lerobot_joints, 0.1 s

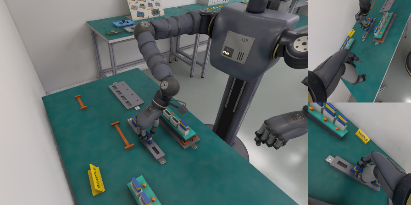R joints 90 17 -108 90 51 -70 94, 601 -30 48, 0 0 -100, 99 -14 0, 5, tips 15 36 124, 24 57 125, 6 57 125, -10 41 62, -21 39 56. L joints 48 93 -42 126 100 -58 -9, 410 317 183, -1 1 -100, -74 67 2, 27, tips 15 -18 124, 15 -76 125, 7 -43 74, -10 -40 66, -21 -39 59. Torso joints 646. Base. Camera 919 356 646, -51 -57 -64, -75 66 1
{"right_j1.pos": 90.1, "right_j2.pos": 17.4, "right_j3.pos": -108.4, "right_j4.pos": 90.3, "right_j5.pos": 50.9, "right_j6.pos": -70.2, "right_j7.pos": 94.1, "right_grip.pos": 6, "right_thumb_x.pos": 15.4, "right_thumb_y.pos": 36.3, "right_thumb_z.pos": 123.6, "right_index_x.pos": 23.7, "right_index_y.pos": 56.5, "right_index_z.pos": 125.1, "right_middle_x.pos": 6.2, "right_middle_y.pos": 57.0, "right_middle_z.pos": 124.7, "right_ring_x.pos": -9.9, "right_ring_y.pos": 40.6, "right_ring_z.pos": 62.2, "right_little_x.pos": -20.8, "right_little_y.pos": 39.3, "right_little_z.pos": 56.1, "left_j1.pos": 48.0, "left_j2.pos": 92.6, "left_j3.pos": -42.3, "left_j4.pos": 126.3, "left_j5.pos": 100.1, "left_j6.pos": -57.8, "left_j7.pos": -9.2, "left_grip.pos": 28, "left_thumb_x.pos": 15.2, "left_thumb_y.pos": -17.7, "left_thumb_z.pos": 124.1, "left_index_x.pos": 15.1, "left_index_y.pos": -75.8, "left_index_z.pos": 125.4, "left_middle_x.pos": 6.7, "left_middle_y.pos": -43.5, "left_middle_z.pos": 73.8, "left_ring_x.pos": -10.1, "left_ring_y.pos": -40.1, "left_ring_z.pos": 66.0, "left_little_x.pos": -21.1, "left_little_y.pos": -39.1, "left_little_z.pos": 59.4, "t1.pos": 646.0, "forward.pos": 0.0, "left.pos": 0.0, "turn_left.pos": 0.0}

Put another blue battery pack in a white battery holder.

{"right_j1.pos": 92.0, "right_j2.pos": 17.9, "right_j3.pos": -107.7, "right_j4.pos": 91.6, "right_j5.pos": 52.6, "right_j6.pos": -71.3, "right_j7.pos": 93.6, "right_grip.pos": 0, "right_thumb_x.pos": 18.1, "right_thumb_y.pos": 58.7, "right_thumb_z.pos": 114.0, "right_index_x.pos": 21.5, "right_index_y.pos": 43.5, "right_index_z.pos": 120.1, "right_middle_x.pos": 5.5, "right_middle_y.pos": 45.1, "right_middle_z.pos": 118.9, "right_ring_x.pos": -9.9, "right_ring_y.pos": 40.6, "right_ring_z.pos": 59.4, "right_little_x.pos": -20.3, "right_little_y.pos": 39.6, "right_little_z.pos": 53.9, "left_j1.pos": 48.1, "left_j2.pos": 92.7, "left_j3.pos": -42.3, "left_j4.pos": 126.4, "left_j5.pos": 100.2, "left_j6.pos": -57.9, "left_j7.pos": -9.2, "left_grip.pos": 28, "left_thumb_x.pos": 15.3, "left_thumb_y.pos": -17.5, "left_thumb_z.pos": 124.1, "left_index_x.pos": 15.1, "left_index_y.pos": -75.7, "left_index_z.pos": 125.4, "left_middle_x.pos": 6.6, "left_middle_y.pos": -43.5, "left_middle_z.pos": 73.9, "left_ring_x.pos": -10.2, "left_ring_y.pos": -40.0, "left_ring_z.pos": 65.9, "left_little_x.pos": -21.6, "left_little_y.pos": -38.8, "left_little_z.pos": 59.7, "t1.pos": 645.4, "forward.pos": 0.1, "left.pos": 0.0, "turn_left.pos": 0.0}
